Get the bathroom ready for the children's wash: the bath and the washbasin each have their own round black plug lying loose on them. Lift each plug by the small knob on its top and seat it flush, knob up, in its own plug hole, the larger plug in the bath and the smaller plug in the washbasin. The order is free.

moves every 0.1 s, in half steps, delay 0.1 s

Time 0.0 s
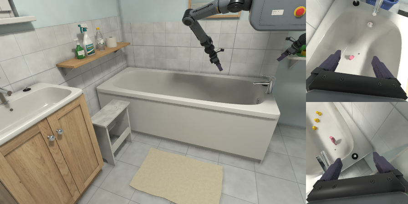C530 R773621626470580552571483568094e811551519 L649641637556583498484509402094e567528609

hold
B500502500
B500507498
B499515497
B499522496
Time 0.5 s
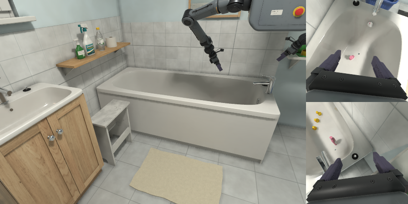C530 R772621626470580552572483568094e810551519 L648641637556583498484509402094e566528610

B498529494
B498536492
B498542491
B498547490
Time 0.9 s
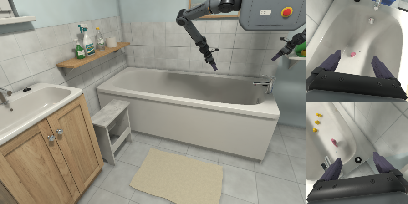C530 R760621629471580552573483566094e798551521 L637641642556583497482509402094e555528616

B498553489
B497557488
B497561488
B497565487
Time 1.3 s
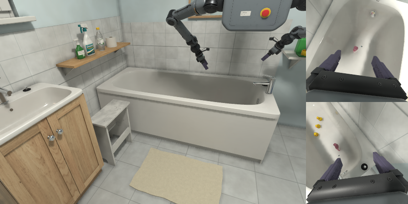C530 R741621635473580553575483564094e776551525 L619641652556583495479509403094e537528628

B497568486
B497569485
B497570485
B497570486
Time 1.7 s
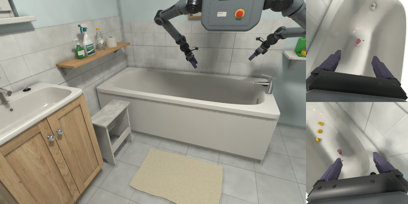C530 R717621642475580554578483560094e748551531 L596641665555583493474509404094e514528644

B497570486
B497569486
B497567486
B498564486
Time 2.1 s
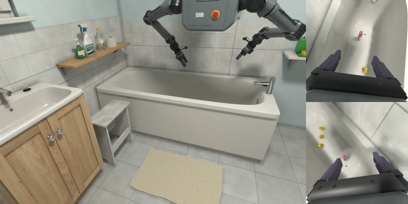C530 R693621651477580555581483557094e719551538 L573641679555583490470509405094e490528662

B498560487
B497556488
B497552490
B498547491
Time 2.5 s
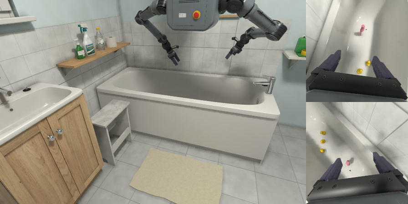C530 R674621659480580556583483554094e694551546 L554641692554583488467509406094e470528679

B498541491
B498534492
B499527494
B499521496
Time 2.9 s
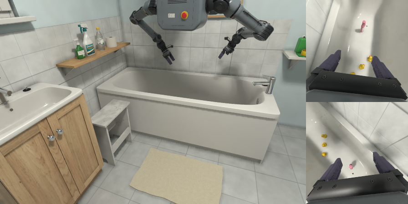C530 R661621665481580557584483552094e677551552 L542641701554583487464509407094e457528691

B499514498
B500506499
hold
hold
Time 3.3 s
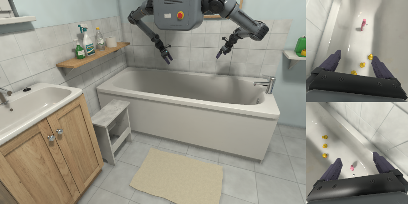C530 R657621667481580557584483551094e672551554 L539641704554583486464509407094e452528695

hold
hold
hold
hold
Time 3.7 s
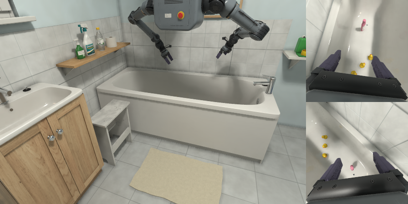C530 R657621667481580557584483551094e672551554 L539641704554583486464509407094e452528695

hold
R500504500 L500504500
R500512500e500512500 L500512500e500512500
R500518500e500520500 L500518500e498520500
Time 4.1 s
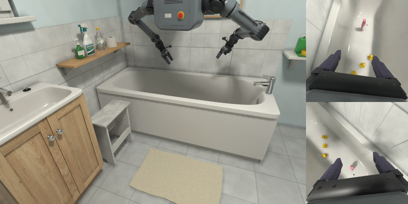C530 R657621667481580557584483551094e672552554 L539642704554583487464509407094e453528695

R498524500e500526500 L500524498e498524500
R500528500e500528500 L500528500e500528500
R500536500e500534500 L500536500e500536500
R500542500e500540500 L500542500e502540500
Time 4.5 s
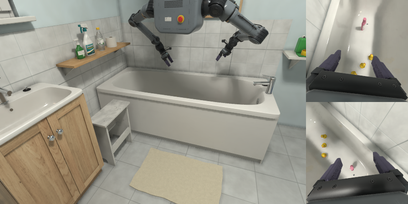C530 R657628667481580557584483551094e672557554 L539648704554583487464509407094e453534695

R500546500e498544500 L500546500e502544500
R500546500e498542500 L500546500e502544500
R500542500e500540500 L500544498e502542500
R500542500e500540500 L500542500e502540500
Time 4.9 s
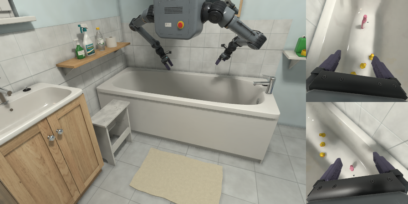C530 R657638667481580557584483551094e671566554 L539658704554583486464509407094e453543695

R500540500e500540500 L500540502e500540500
R500540500e500540500 L500538500e500540500
R500540500e500540500 L500540500e500540500
R502538498e500538500 L500538500e500538500
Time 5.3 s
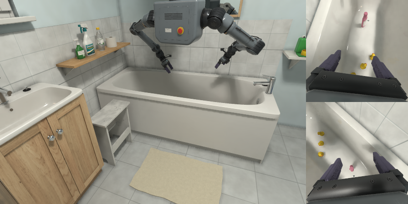C530 R657647667481580557584483551094e671575554 L539667704554583486464509407094e453552695

R500536500e500536500 L500536500e500536500
R500536500e500536500 L500534500e500536500
R500536500e500538500 L500536500e500536500
R500536500e502538500 L500538500e500538500
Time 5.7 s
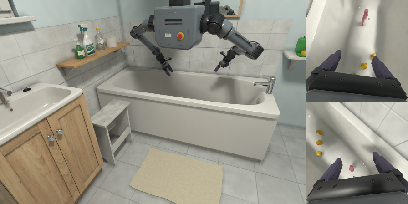C530 R657655667481580557584483551094e671584554 L539675704554583486464509407094e453561695

R500540500e500540500 L500540500e500540500
R500540500e500540500 L500540500e500540500
R500540500e500540500 L500540500e500540500
R500538500e500540500 L500538500e498540500
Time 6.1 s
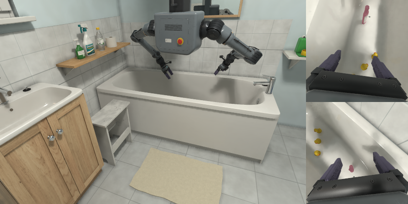C530 R657664667481580557584483551094e671592554 L539684704554583486464509407094e453569695

R500540500e500540500 L500542500e500540500
R500542500e500540500 L498542500e500540500
R500540500e500540500 L500538500e500540500
R500538500e500540500 L500538500e498540500
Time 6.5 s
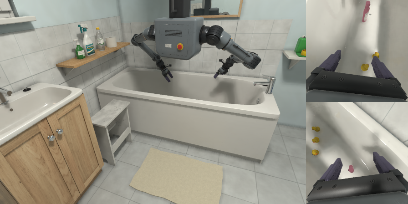C530 R657673667481580557584483551094e671601554 L539693704554583486464509407094e453579695

R500540500e500540500 L500542500e500542500
R500540500e500540500 L500540500e500540500
R500538500e500540500 L500538500e500538500
R500540500e500540500 L500540500e500540500
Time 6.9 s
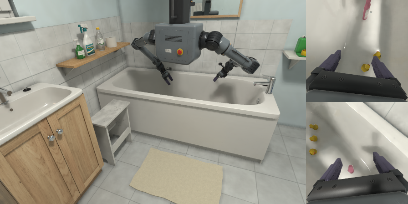C530 R657682667481580557584483551094e671610554 L539702704554583486464509407094e453588695

R500540500e500540500 L500540500e500540500
R500540500e500540500 L500540500e500540500
R500540500e500540500 L500540500e500540500
R500542500e500540500 L500540500e500540500
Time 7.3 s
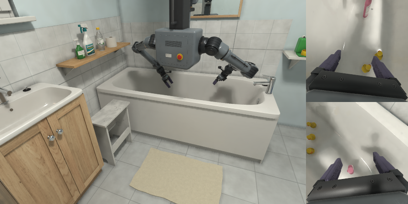C530 R657691667481580557584483551094e671619554 L539711704554583486464509407094e453596695

R500540500e500540500 L500540500e500540500
R500538500e500540500 L500538500e500540500
R500538500e500540500 L500540500e500540500
R500540500e500540500 L500540500e500540500
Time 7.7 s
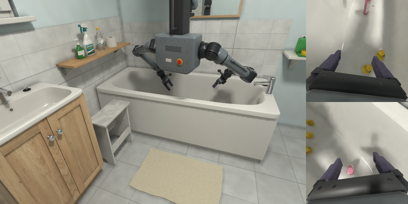C530 R657700667481580557584483551094e671628554 L539720704554583486464509407094e453605695

R500540500e500538500 L500538500e500540500
R500538500e500538500 L500538500e500538500
R500536500e500538500 L500538500e500538500
R500538500e500538500 L500538500e500538500
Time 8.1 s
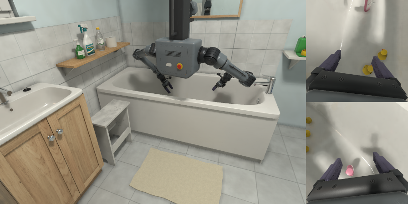C530 R657708667481580557584483551094e671637554 L539729704554583486464509407094e453614695

R500538500e500538500 L500536500e498536500
R500532500e502536498 L500532500e496534500
R500524500e504532498 L500524500e494530500
R500518500e502522498 L500518500e496522500
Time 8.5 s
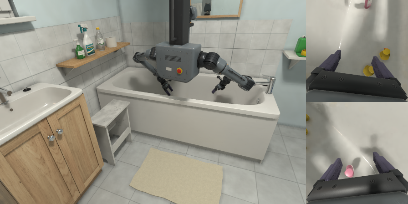C530 R657716667481580557584483551094e671645554 L539736704554583487464509407094e453622695

R500512500e500512500 L500512500e500512500
hold
hold
hold
hold
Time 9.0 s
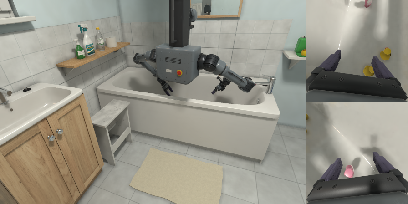C530 R657718667481580557584483551094e672648554 L539738704554583486464509407094e452625695

R512496499502508500486
R528490497504516500462
R542484492504524500500
R552480490506530498500
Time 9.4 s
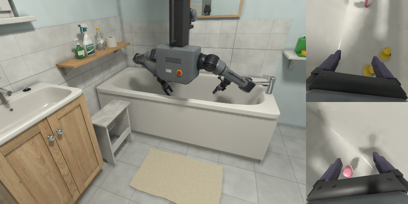C530 R661716667486579560588482544089e672648552 L539738704554583486464509407094e452625695

R556478491508534498500
R558476491508536498500
R558474491508534500500
R558474491508534500500
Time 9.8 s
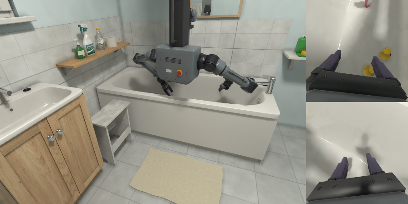C530 R674711664503576565596480518056e673646545 L539738704554583486464509407094e452625695

R561474489508536498500
R559474489508536498500
R557474487508534498500
R559474487506534498500
